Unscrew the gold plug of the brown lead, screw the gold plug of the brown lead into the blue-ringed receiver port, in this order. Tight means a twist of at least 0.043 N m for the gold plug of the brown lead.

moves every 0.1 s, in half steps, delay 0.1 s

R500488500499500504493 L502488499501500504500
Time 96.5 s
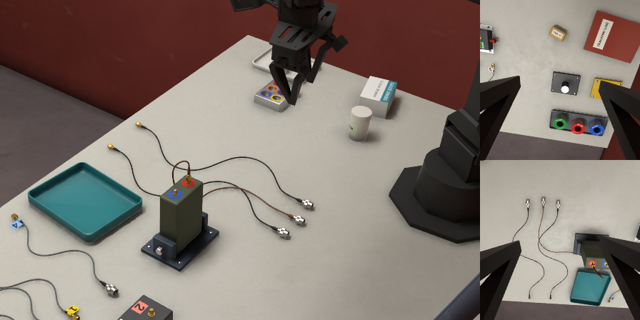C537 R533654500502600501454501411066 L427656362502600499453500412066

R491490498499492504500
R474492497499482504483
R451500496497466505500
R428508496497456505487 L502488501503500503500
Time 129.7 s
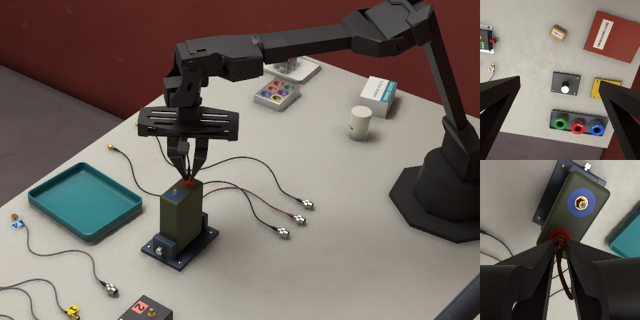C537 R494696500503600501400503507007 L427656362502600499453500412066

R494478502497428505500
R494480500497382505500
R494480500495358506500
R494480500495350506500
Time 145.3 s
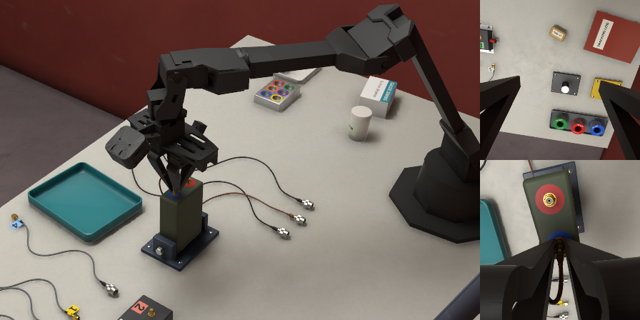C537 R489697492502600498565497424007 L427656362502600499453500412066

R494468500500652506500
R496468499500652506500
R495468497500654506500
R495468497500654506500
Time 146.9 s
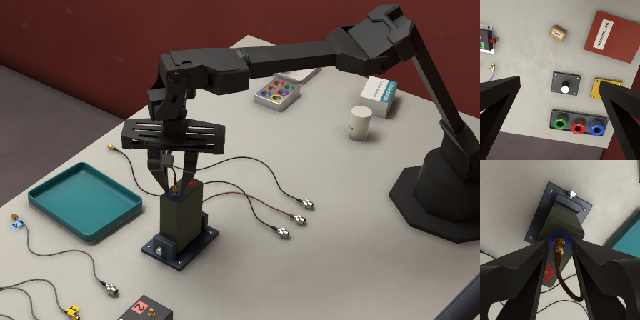C537 R489697493503600500400503508019 L427656362502600499453500412066

R496468495498474507500
R494468495497426509500
R494468495497382509500
R492468494495358510500
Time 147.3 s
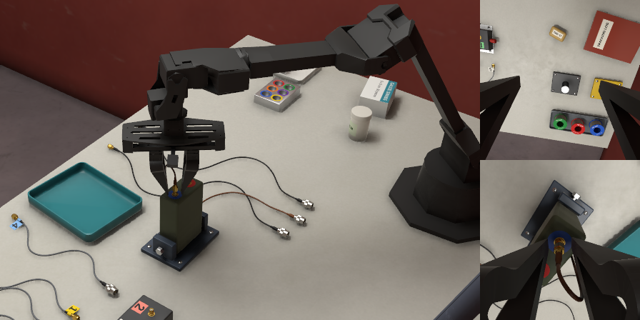C537 R489697493503600500401503485019 L427656362502600499453500412066

R492468494495350512500
R493468492495346512500
R493468492495346512500
R496468493497346509500
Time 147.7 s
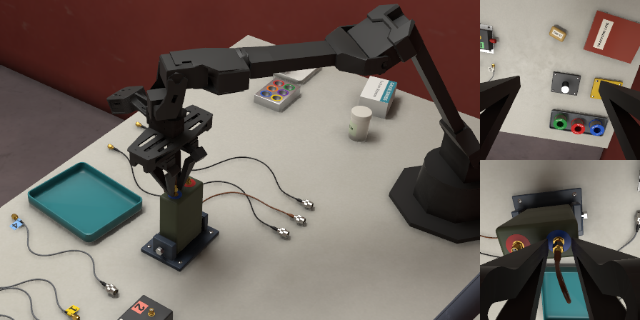C537 R488697492502600499448500414019 L427656362502600499453500412066

R496468493497346509500
R496468493495346510500
R495468491495346510500
R495468491495346510500
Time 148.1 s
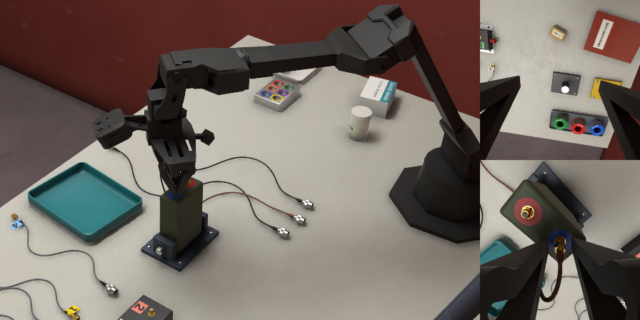C537 R488697492502600498535498406019 L427656362502600499453500412066

R496470493495348512500
R498472492495348510500
R498472492497374509481
R498472494496420507500
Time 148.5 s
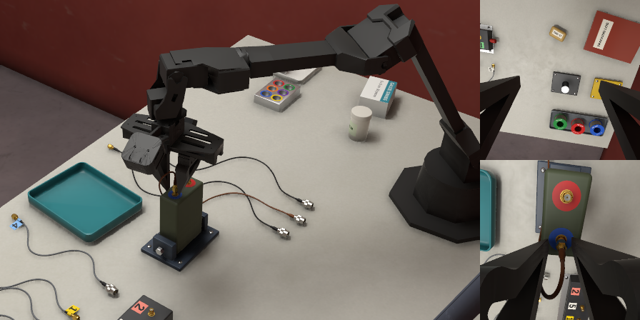C537 R488697491502600497595497468019 L427656362502600499453500412066

hold
hold
hold
hold
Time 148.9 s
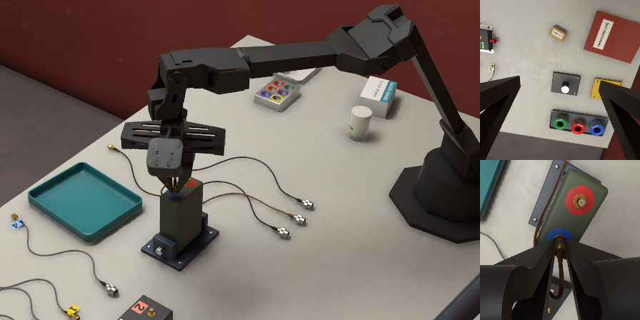C537 R489697491503600497600497491007 L427656362502600499453500412066

R493472496498526507500
R491472498498574507500
R491472498500618506500
R491472498499642504500
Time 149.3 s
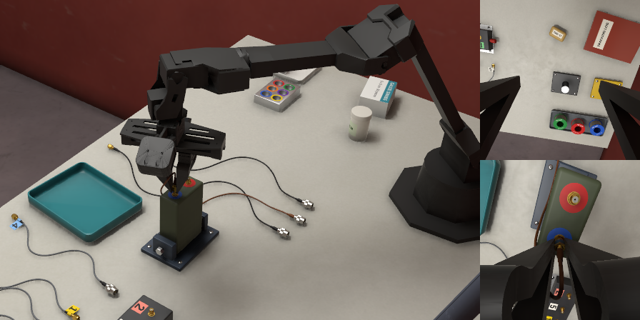C537 R489697491503600497595497468007 L427656362502600499453500412066

R491472498499650504500
R494470500499654504500
R494470500499654504500
R496470499499652504500
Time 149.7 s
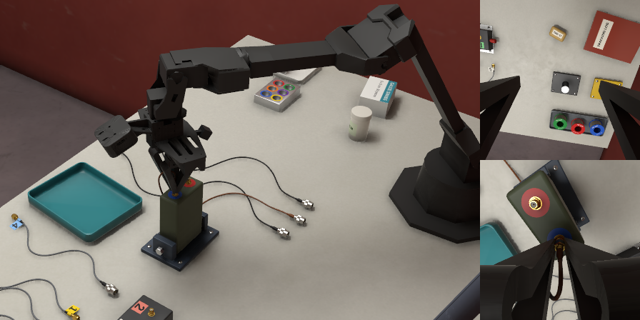C537 R488697492501600498536498407007 L427656362502600499453500412066

R498472499499652504500
R499472498499652504500
R499472498499652504500
R499472496499654504500
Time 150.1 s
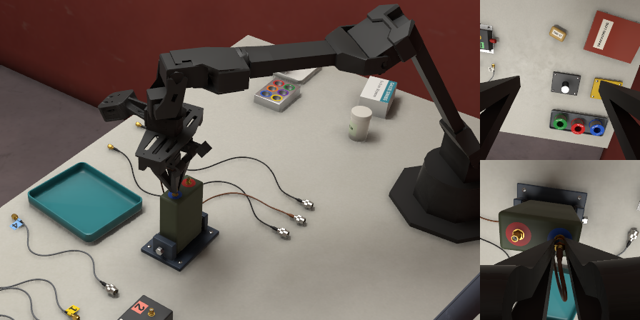C537 R488697493502600500450500413007 L427656362502600499453500412066

R501472496499652504500
R500470494497652505500
R500470494497626505500
R498470492498578507500
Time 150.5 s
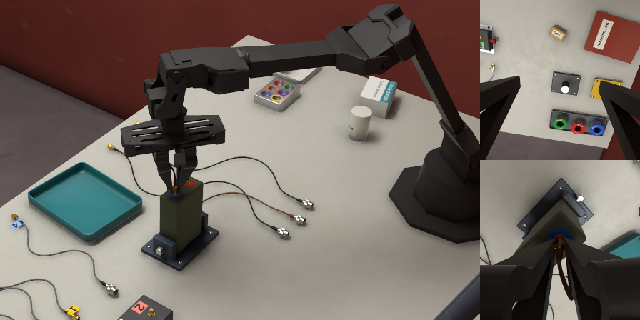C537 R489697493503600500401503485007 L427656362502600499453500412066

hold
hold
R495470491497504509512
hold
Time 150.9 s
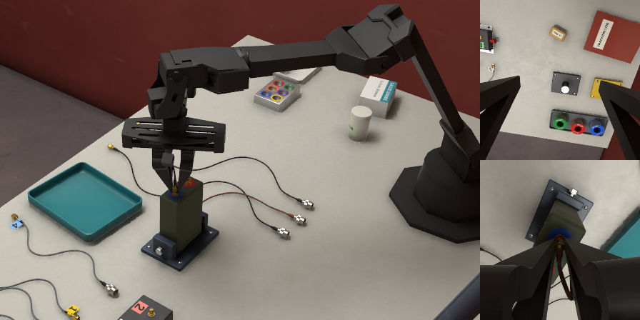C537 R489697493504600500400503508007 L427656362502600499453500412066

hold
hold
hold
hold
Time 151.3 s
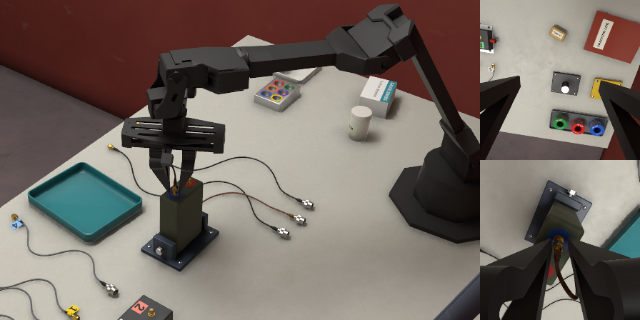C537 R489697493503600500400503509018 L427656362502600499453500412066

R498470494498490507500
R498470492496450507500
R498470492497400509500
R495470491497366509500
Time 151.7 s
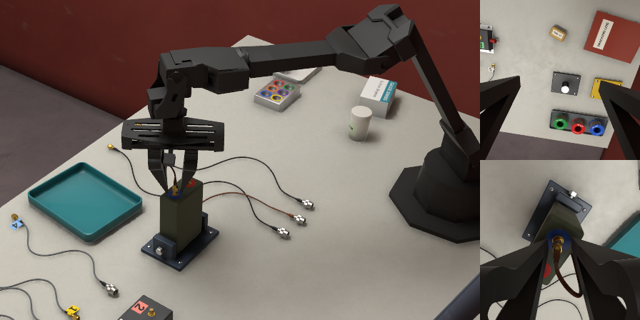C537 R489697493503600500400503494019 L427656362502600499453500412066

R495470491497350509500
R497472490497346509500
R495472489497346509500
R495472489495346510500
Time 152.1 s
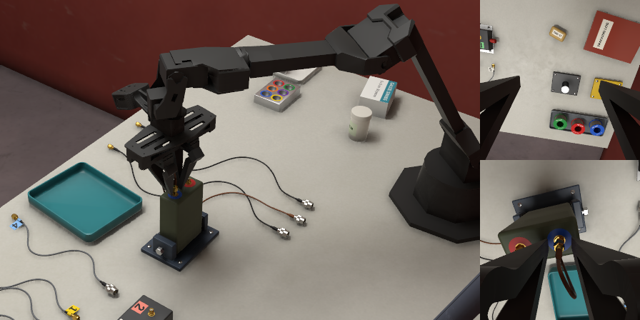C537 R488697493502600499439501421019 L427656362502600499453500412066

R497470488495346510500
R496470487495346510500
R497470488495346510500
R497470488495346510500
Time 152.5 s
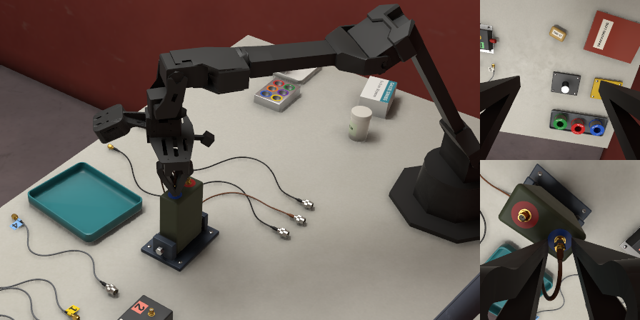C537 R488697492502600498523498403019 L427656362502600499453500412066

R497470488495346512500
R497470490497346511500
R498470492497354511481
R500470492497394509500
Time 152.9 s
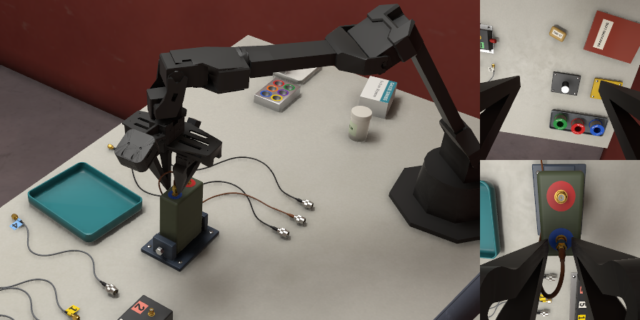C537 R488697492502600497590497457019 L427656362502600499453500412066

hold
hold
R495470497498502507500
R493470498498546507500
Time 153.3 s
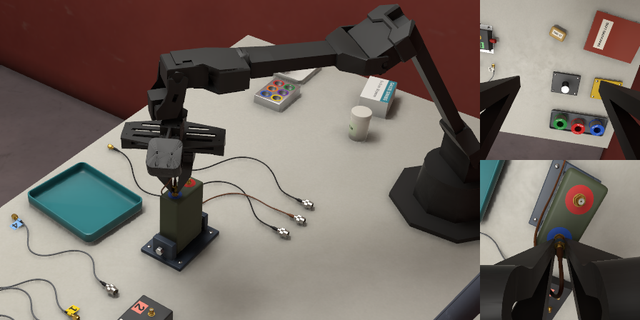C537 R489697491503600497599497490007 L427656362502600499453500412066

R493470498498596507500
R491470498499634504500
R494470500499648504500
R494470500499652504500
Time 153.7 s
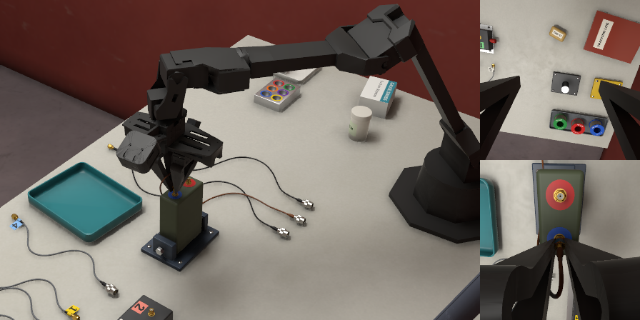C537 R488697491502600498580497440007 L427656362502600499453500412066

R496470499499652504500
R496470499499652502500
R498470499499652502500
R499472498499654502500
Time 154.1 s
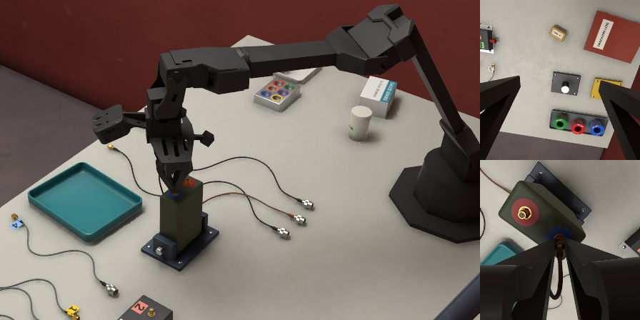C537 R488697492501600499504499400007 L427656362502600499453500412066

R499472496499652502500
R501472496499652504500
R500472494499652504500
R500472492499652504500
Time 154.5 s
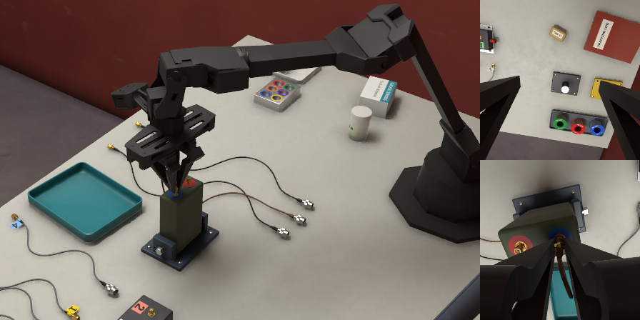C537 R488697493502600500424501435007 L427656362502600499453500412066

R500472492499644504500
R499472490498602507500
R497472490498554507500
hold
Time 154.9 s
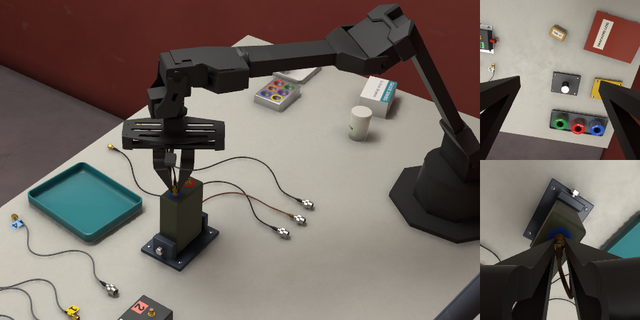C537 R489697493503600500400503504007 L427656362502600499453500412066

hold
R495472489497502509512
hold
hold
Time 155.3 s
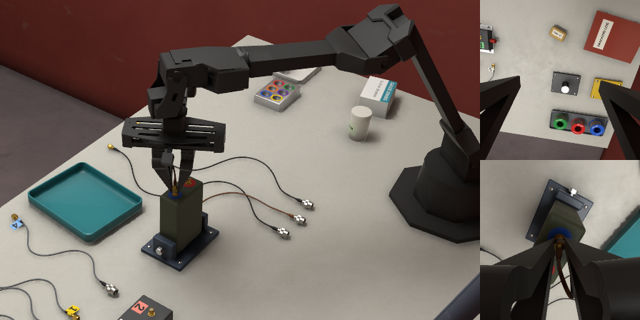C537 R489697493503600500400503509013 L427656362502600499453500412066

hold
R498472492498492507500
R498472494496450507500
R498470492497400509500
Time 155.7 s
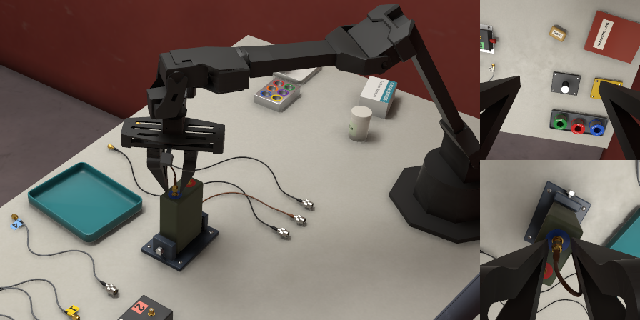C537 R489697493502600500400502507019 L427656362502600499453500412066

R498470492497364509500
R498470492497350509500
R498470492497346509500
R498470492497346509500
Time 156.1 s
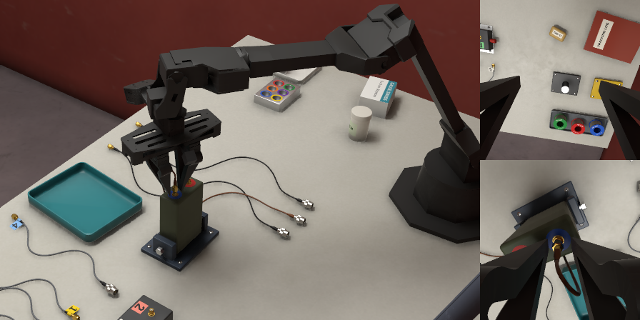C537 R488697493502600499416501446019 L427656362502600499453500412066

R497470490497346509500
R497470490497346509500
R497470490495346510500
R497470490495346510500
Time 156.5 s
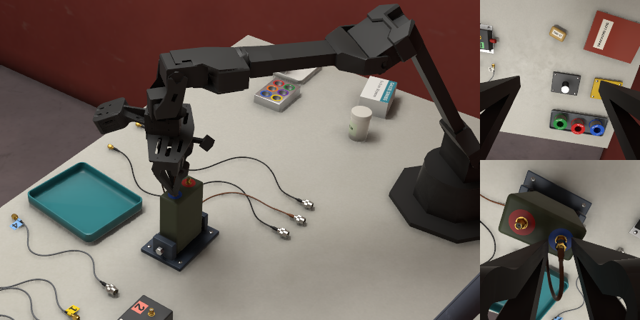C537 R488697492502600499502499400019 L427656362502600499453500412066

R497470490495346510500
R498470492495346510500
R498470492497346509500
R498470494497354509481
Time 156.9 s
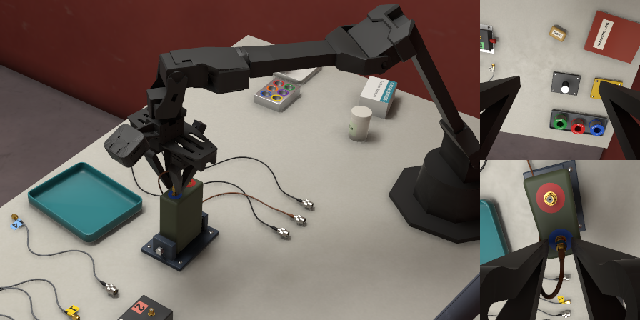C537 R488697492502600498579497439019 L427656362502600499453500412066

R496472495497396509500
hold
hold
R493472496497502509500
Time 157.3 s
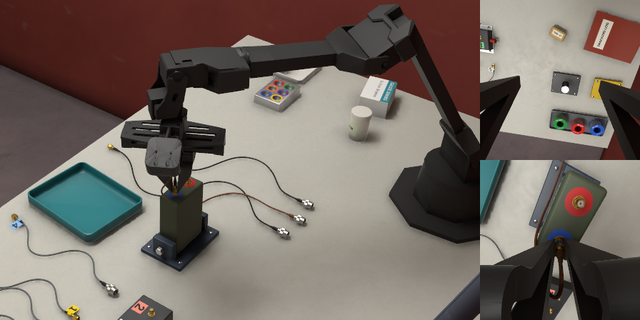C537 R489697491503600498599497490008 L427656362502600499453500412066

R493472496498546507500
R491472497498596507500
R491472497500634506500
R491472498499648504500
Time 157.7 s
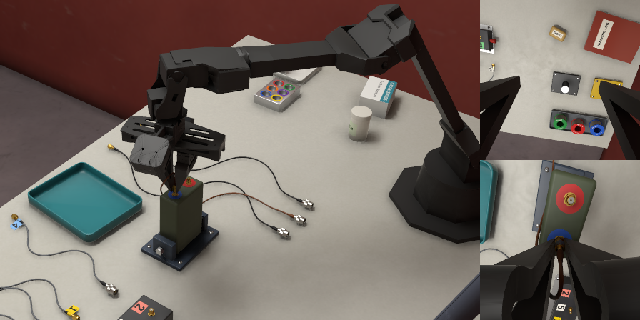C537 R489697492503600498591497459007 L427656362502600499453500412066

R493472498499652504500
R493472498499654504500
R494472500499654504500
R496472499499654504500
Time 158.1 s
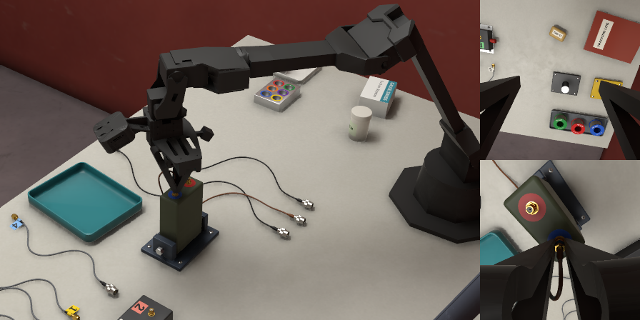C537 R488697492502600498526498403007 L427656362502600499453500412066

R496472499499652504500
R498472499499652504500
R498472499499652504500
R498472499499652504500
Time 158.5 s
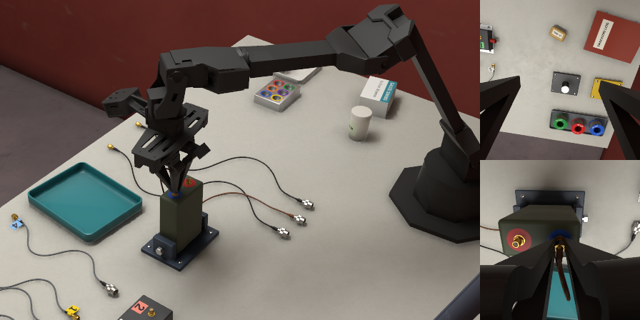C537 R489697493502600499440501420007 L427656362502600499453500412066

R497472497499652504500
R496472495500644506500
R496472495500604506500
hold
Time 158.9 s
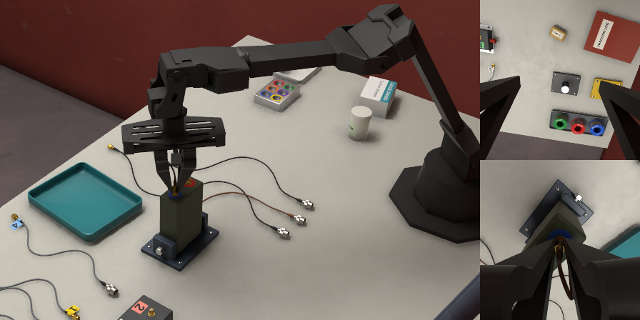C537 R489697493503600500401503484007 L427656362502600499453500412066

hold
hold
R494472493498502509512
hold
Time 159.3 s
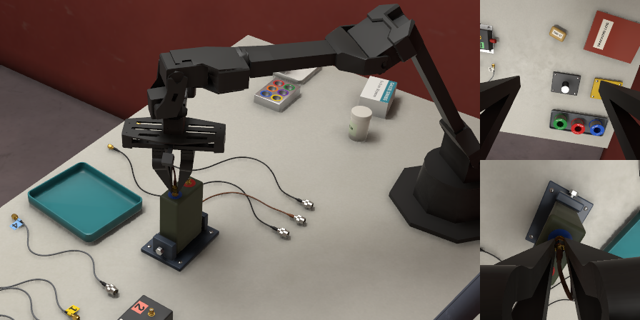C537 R489697493503600500400503508007 L427656362502600499453500412066

hold
hold
R496472493496474507500
R494472493497426509500
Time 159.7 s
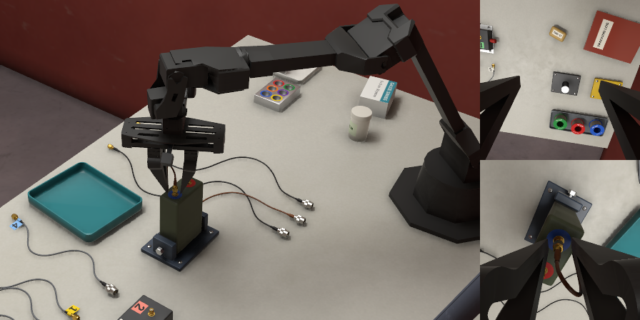C537 R489697493503600500400503508019 L427656362502600499453500412066

R494472493497380509500
R494472493497356509500
R496470493497348509500
R496470493497346509500
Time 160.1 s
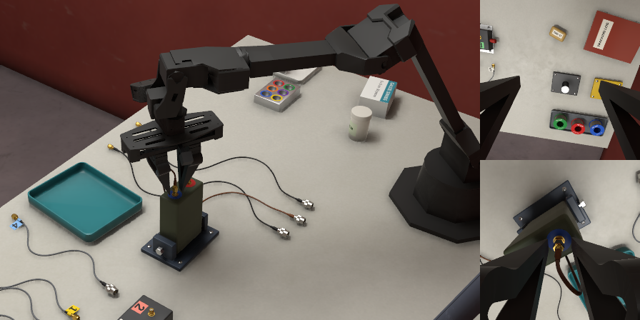C537 R489697493502600500416502445019 L427656362502600499453500412066

R495470491495346510500
R495470491495346510500
R495472491495346512500
R495472491495346512500
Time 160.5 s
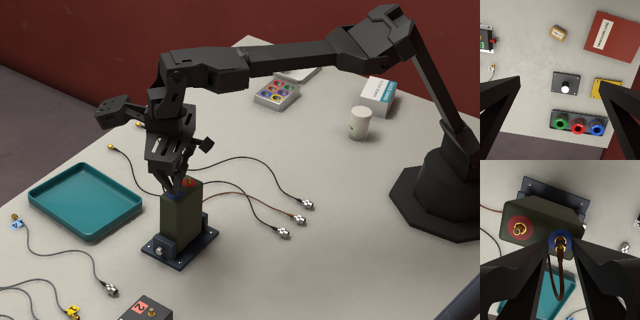C537 R488697492502600499490499400019 L427656362502600499453500412066

R498472492495346510500
R500470492497346509500
R502470491497346509500
R502470493497346509500
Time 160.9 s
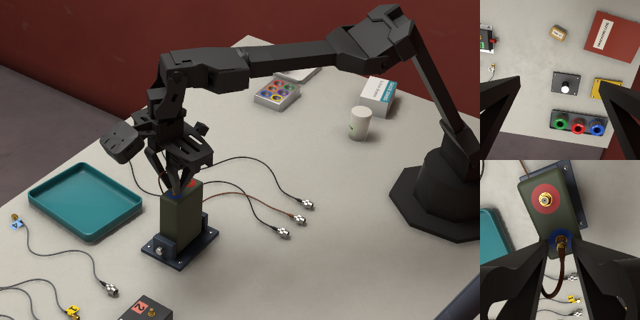C537 R488697492502600498572497430019 L427656362502600499453500412066

R502468493497372509481
R502468493496420507500
hold
hold
